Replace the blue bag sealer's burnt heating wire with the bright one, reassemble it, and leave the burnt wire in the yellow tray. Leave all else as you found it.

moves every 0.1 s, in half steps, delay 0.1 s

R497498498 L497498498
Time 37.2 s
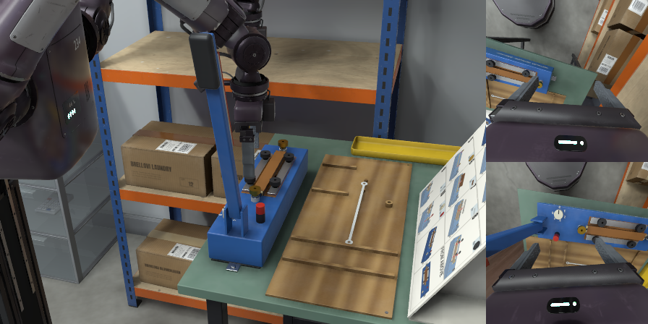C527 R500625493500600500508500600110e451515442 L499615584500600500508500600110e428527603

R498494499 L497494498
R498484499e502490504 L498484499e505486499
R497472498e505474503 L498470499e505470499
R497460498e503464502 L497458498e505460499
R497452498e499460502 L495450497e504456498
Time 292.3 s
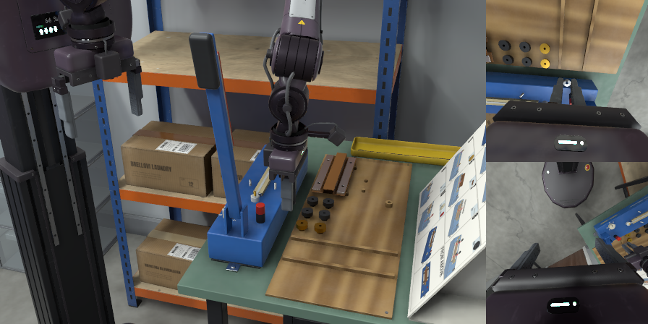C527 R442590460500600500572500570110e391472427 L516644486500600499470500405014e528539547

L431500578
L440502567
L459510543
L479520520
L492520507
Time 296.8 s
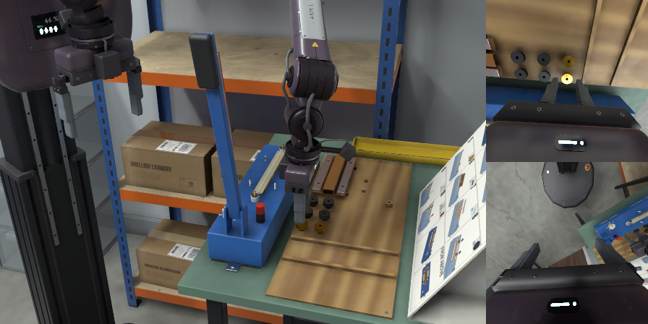C527 R442590461500600500572500570110e391472427 L525660498500600500470500405034e527543555

L498500499
L497512501
L497522501
L497524501
L497520501
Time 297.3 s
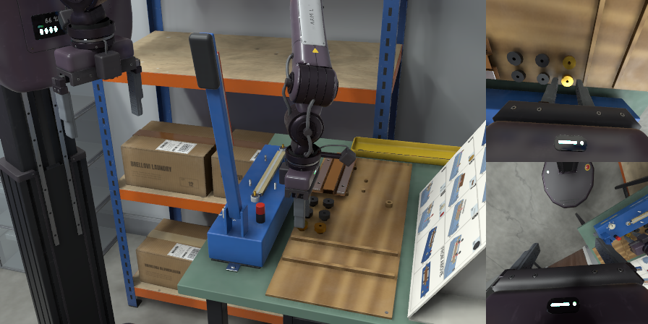C527 R442590460500600500572500570110e391472427 L525664497500600500470500405034e527545554

L497510501
hold
L497498501
L497498501500500500479
hold
L498500499
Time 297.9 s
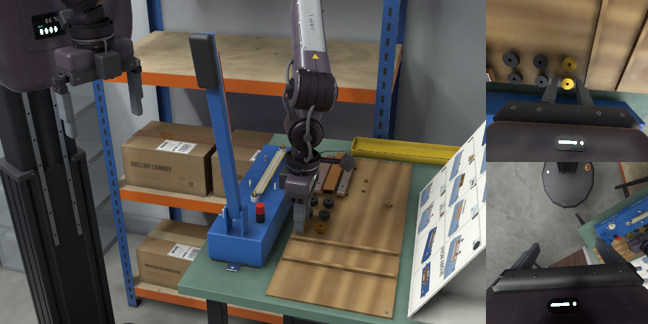C527 R442590460500600500572500570110e391472427 L525666498500600500470500405034e527546553

hold
hold
hold
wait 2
L497476501
L497456501500492500500
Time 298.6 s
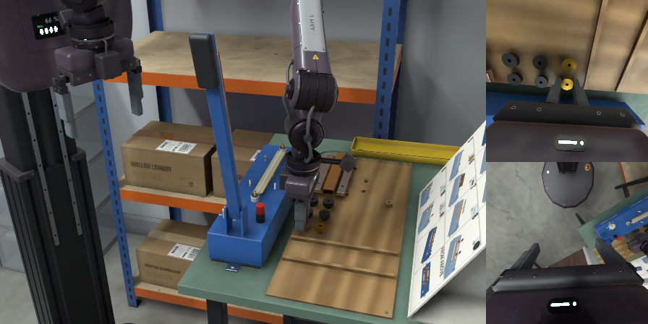C527 R442590460500600500572500570110e391472427 L525666498500600500470500405022e527546553

L497446501500456500500
L497444501500420500500
L498440499500402500500e496484519
L497440501502396501500
L492446502502394501500
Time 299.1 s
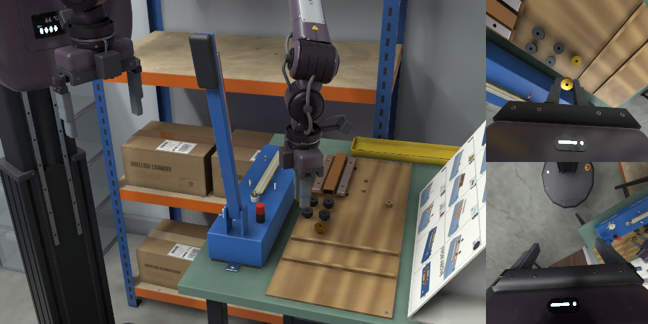C527 R442590461500600500572500570110e391472427 L525650498500600499532499405022e526542560

L485454503500394500500
L474464506501394498500
L460476509502396501500e499494506
L450486510502394501500
L443494511500394500500
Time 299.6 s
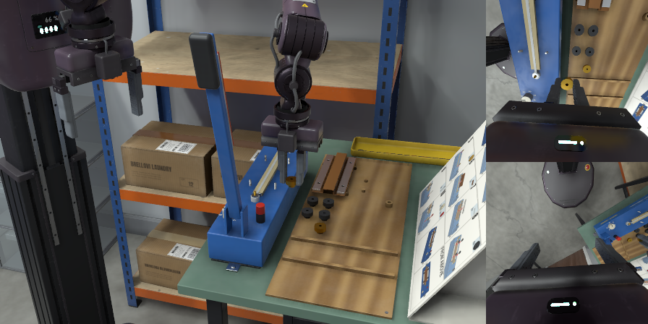C527 R442590461500600500572500570110e391472427 L518640499500600500597500477022e524540566

L438500515500394500500
L441500514500394500500
L446502513500396500500
L455508511500402500500e501506494
L472518505499428502500
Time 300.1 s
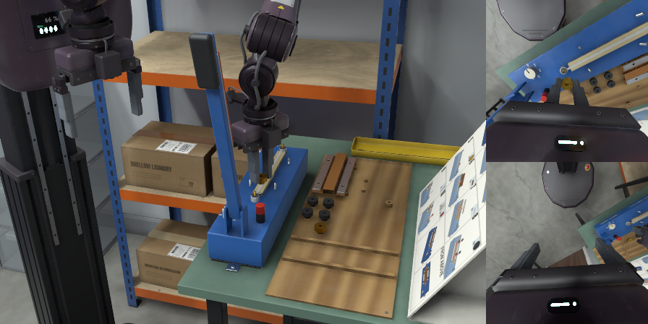C527 R442590461500600500572500570110e391472427 L503641503500600500571500570022e523543567

L488522500499458502500
L497514501500480500500
hold
L497498501
hold
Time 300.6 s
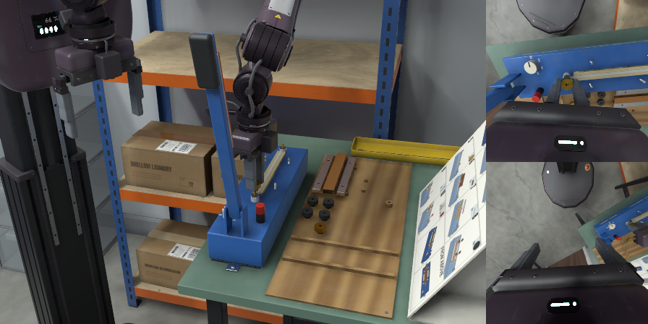C527 R442590460500600500572500570110e391472427 L501645503500600500548500588022e524544566

hold
L497500501
L497502501
L496504500
L496504500
L497504501
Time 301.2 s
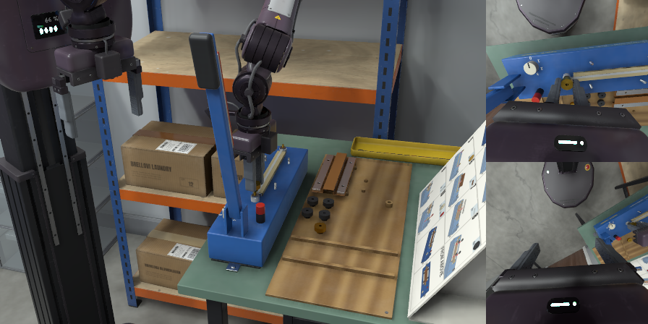C527 R442590460500600500572500570110e391472427 L501645503500600500548500587022e524545566

L498506499
L498506499
L497506501
hold
hold
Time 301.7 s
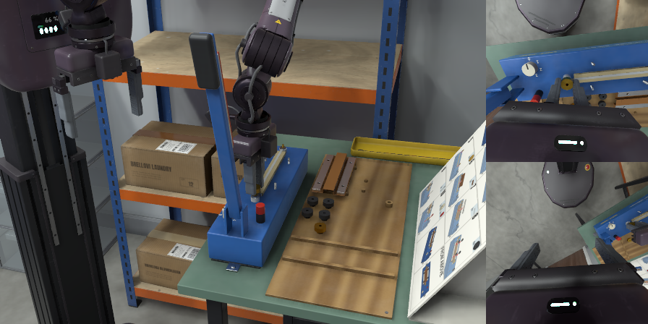C527 R442590460500600500572500570110e391472427 L501647503500600500549500587022e524545566

L496500500500548500500
L496500500500598500500
L496500500500616500500e504494493
L496500500500618500500
L497500501500616500500
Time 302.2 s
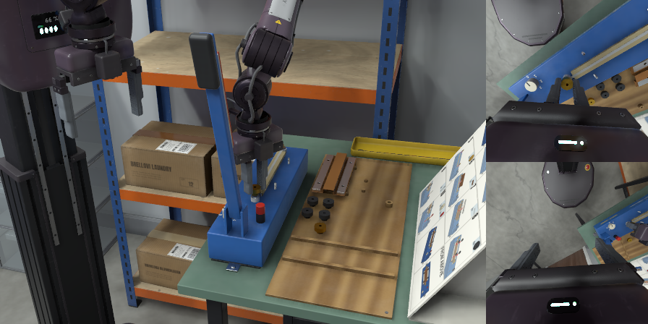C527 R442590461500600500572500570110e391472427 L501647503500600500589500546022e524545565

L496500500500616500500e504492493
L496500500500616500500
L496500500500618500500
L496500500500616500500
L496500500500616500500e502494492
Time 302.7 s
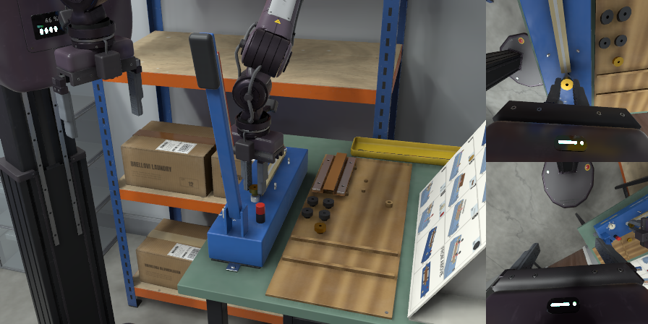C527 R442590460500600500572500570110e391472427 L501647503500600500580500440022e525543564

L496500500500616500500
L496500500500616500500e503490490
L496500500500616500500
L496500500500616500500
L496500500500616500500
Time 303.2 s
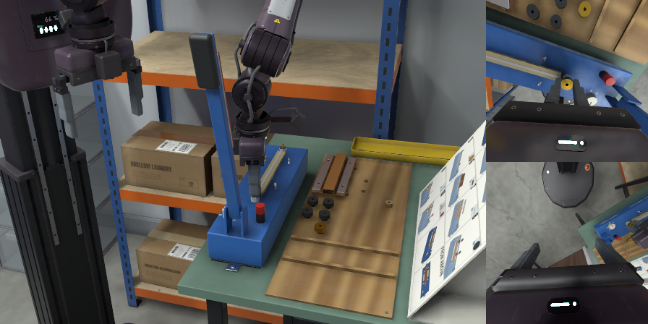C527 R442590460500600500572500570110e391472427 L501647503500600500481500402022e525541563

L496500500500616500500e503490490
L496500500500616500500
L496500500500616500500
L496500500500616500500e499506502
L496500500500616500500
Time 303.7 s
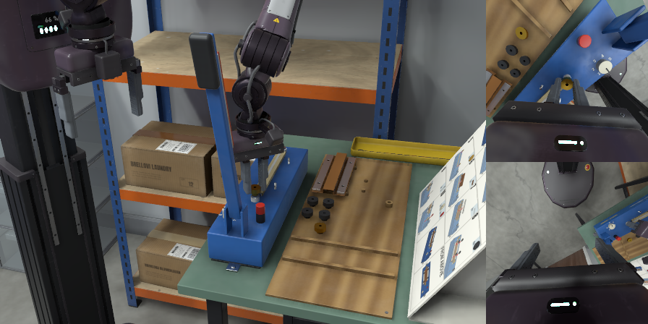C527 R442590460500600500572500570110e391472427 L501647503500600500403500474022e526539562

L496500500500616500500
L496500500500616500500
L496500500500616500500
L496500500500612500511
L496500500500592500500
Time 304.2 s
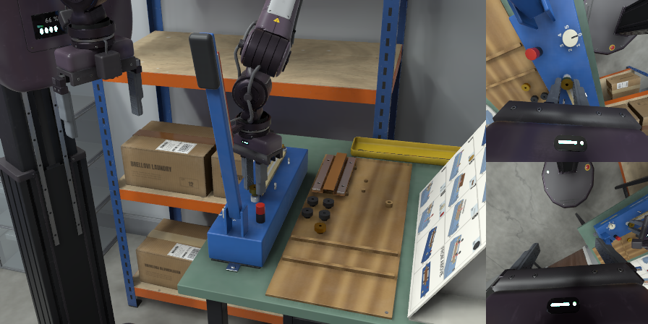C527 R442590460500600500572500570110e391472427 L501647503500600500435500576022e526539562

L496500500500564500500
L497500501500512500500
L498500499500458500500
L498498499500416500500
L499498502500392500500
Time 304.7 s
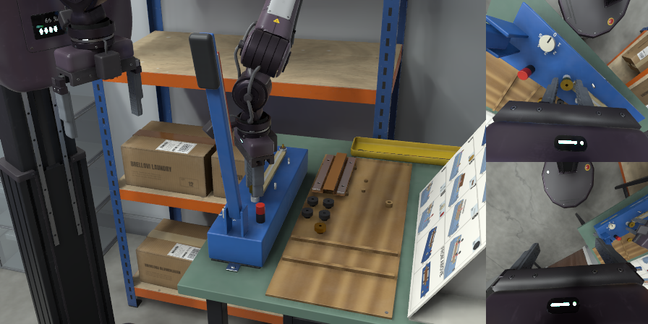C527 R442590460500600500572500570110e391472427 L501648503500600500462500593033e526540562

L499498502500386500500
L497498501500386500500
L498498499501384498500e501506498
L498498499501384498500
L497498498500384500500
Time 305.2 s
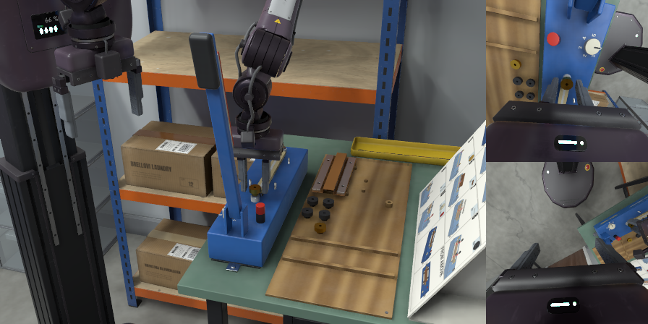C527 R442590461500600500572500570110e391472427 L501647503500600500401500510033e525542564

L497500501500384500500e500504500
L497500501500384500500
L497498501500384500500
L496498502500384500500
L497498501500384500500e500500500
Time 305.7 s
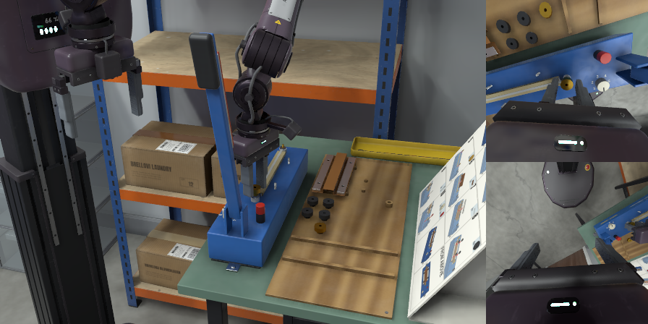C527 R442590460500600500572500570110e391472427 L501648503500600500448500415033e524544565

L498498499501384498500
L498498499501384498500
L497498501500384500500
L497498501500384500500
L497498501500384500500
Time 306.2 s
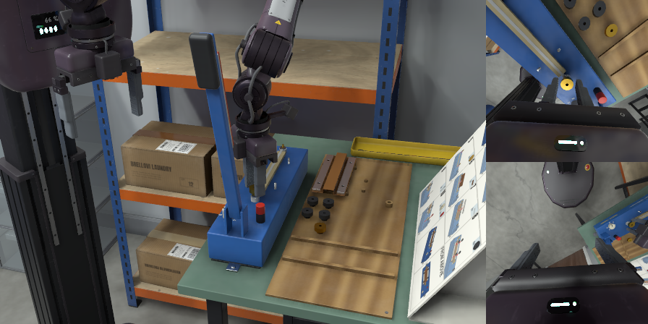C527 R442590460500600500572500570110e391472427 L501647503500600500554500416033e524545566

L497498501500384500500e499502497
L496498500500384500500
L497498498500384500500
L497500501500384500500
L497498501500384500480e499502497
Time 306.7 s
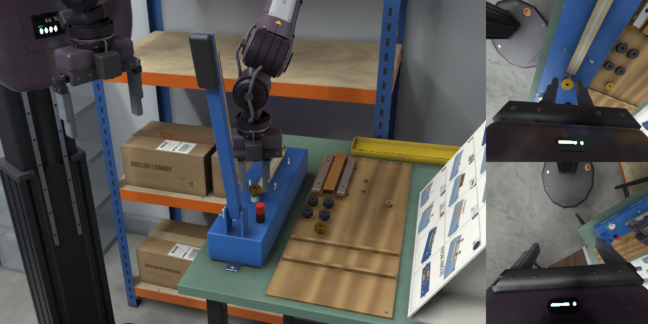C527 R442590460500600500572500570110e391472427 L501647503500600500599500512033e523547566

L497498501500384500500
L498498499500392500500
L498498499500432500500
hold
L497498501
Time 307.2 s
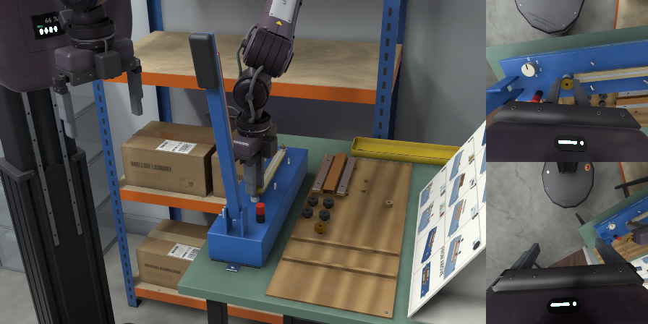C527 R442590460500600500572500570110e391472427 L501647503500600500547500588023e523548567

hold
hold
L497498501500500500500
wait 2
L497498501500550500500
L497498501500600500500e503494495
L497498501500614500500
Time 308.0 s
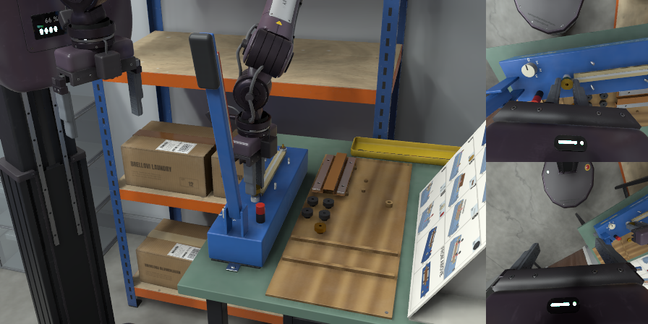C527 R442590460500600500572500570110e391472427 L501647503500600500559500581022e523548567

L497498501500616500500
L497498501500616500500
L497498501500616500500e504492493
L497498501500616500500
L497498501500616500500
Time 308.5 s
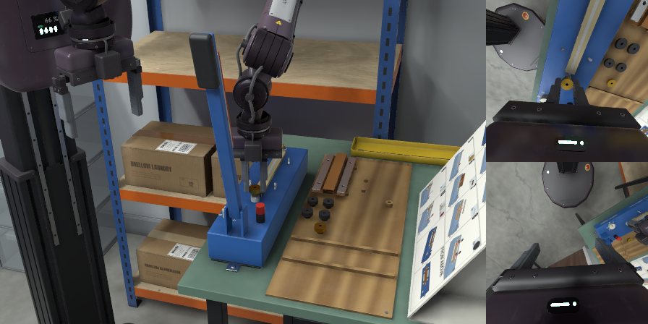C527 R442590460500600500572500570110e391472427 L501647503500600500598500482022e523546566

L497498501500618500500
L497498501500618500500e504492493
L497498501500616500500
L497498501500616500500
L497498501500616500500e503492495
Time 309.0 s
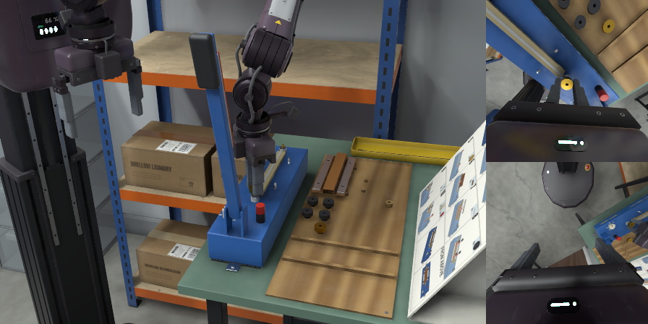C527 R442590460500600500572500570110e391472427 L501647503500600500526500403022e524545565

L497498501500616500500
L497498501500616500500
L497498501500616500500
L497498501500616500500e503492495
L497498501500616500500
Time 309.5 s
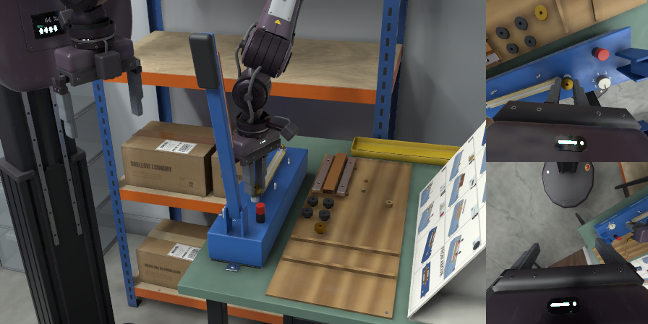C527 R442590460500600500572500570110e391472427 L501647503500600500424500435022e524544564

L497498501500616500500
L497498501500616500500e504488493
L497498501500616500500
L497498501500616500500
L497498501500616500500
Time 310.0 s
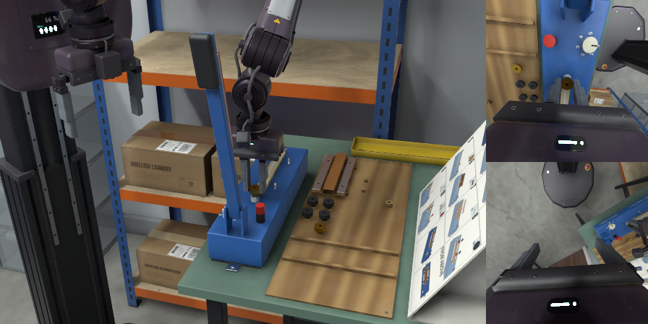C527 R442590460500600500572500570110e391472427 L501647503500600500408500540022e525541563

L497498501500612500511
L497498501500592500500e502492492
L497498501500564500500
L497498501500510500500
L497498501500458500500
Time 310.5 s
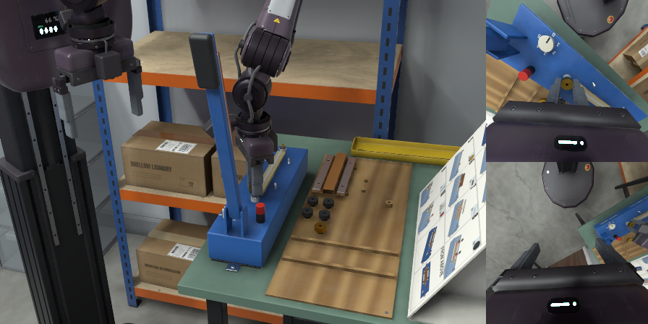C527 R442590460500600500572500570110e391472427 L501647503500600500476500597022e525540562

L497498501500418500500
L498498499500394500500
L498500499500386500500e501502498
L498500499500384500500
L498498499500384500500
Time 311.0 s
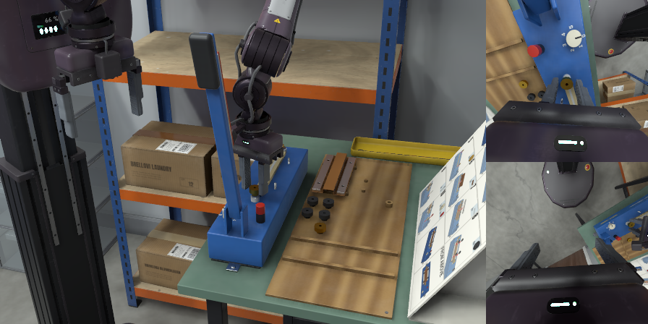C527 R442590461500600500572500570110e391472427 L501647503500600500415500552033e525541563

L497498501500384500500
L497498501500384500500
L497498501500384500500e500502500
L497498501501384498500
L496500500500384500500
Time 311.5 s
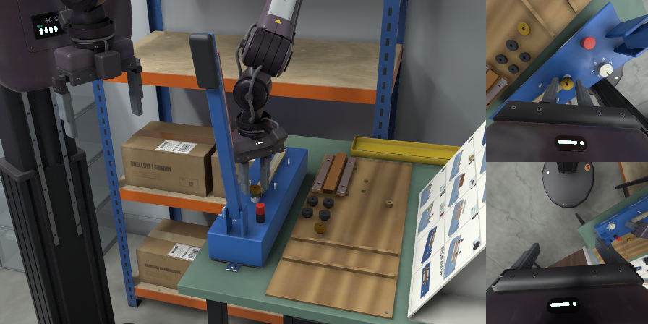C527 R442590461500600500572500570110e391472427 L501647503500600500416500446033e524543565

L496500500500384500500
L497498501500384500500
L498498499500384500500e501502498
L497498501500384500500
L498498499500384500500
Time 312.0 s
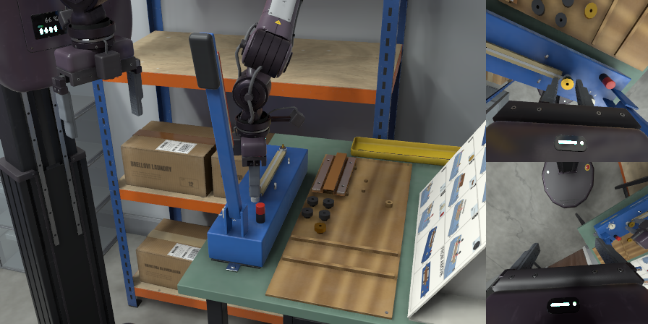C527 R442590461500600500572500570110e391472427 L501648503500600500512500401033e524545565

L497498501502384501500
L497498501502384501500
L497500501501384498500e502502497
L497500501501384498500
L497498498500384500500
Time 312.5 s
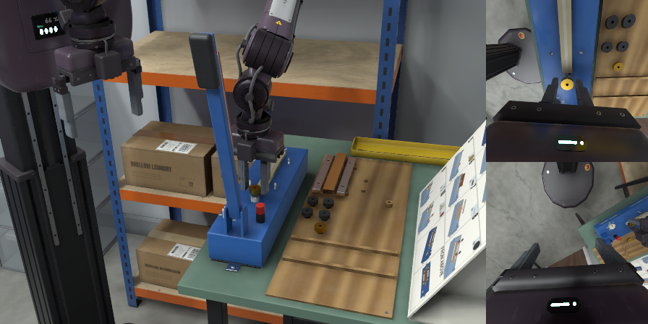C527 R442590460500600500572500570110e391472427 L501648504500600500595500468033e524546566

L497498501500384500500
L497498501500384500480e499502502
L497498501500384500500
L498498499500392500500
L497500501500434500500
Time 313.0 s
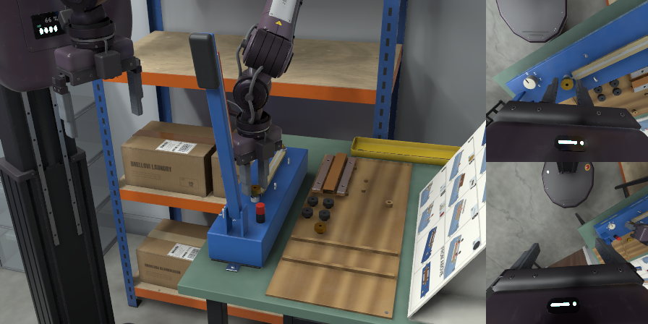C527 R442590460500600500572500570110e391472427 L501647503500600500570500572028e523548567

L497500501500478500500
hold
hold
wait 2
L497500501500550500500
L497500501500600500500e505492496
